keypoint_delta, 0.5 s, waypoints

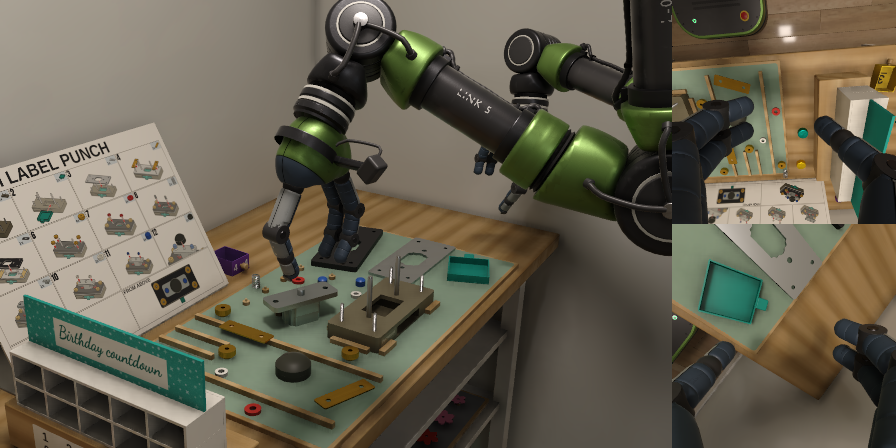R 286 467 1365, -26 91 32, -23 -38 90, 81, tips 0 -50 146, 12 48 147, -12 48 147. L -18 364 818, 0 100 0, -66 0 -75, 49, tips 0 34 145, 12 -33 147, -12 -33 147. Base. Camera 630, 1 37 93, 100 -2 0

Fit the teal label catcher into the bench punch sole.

R463521528489486429613554444t500500500i500500500m500500500 L500500500497500497503500504t500500500i500500500m500500500 B500500500
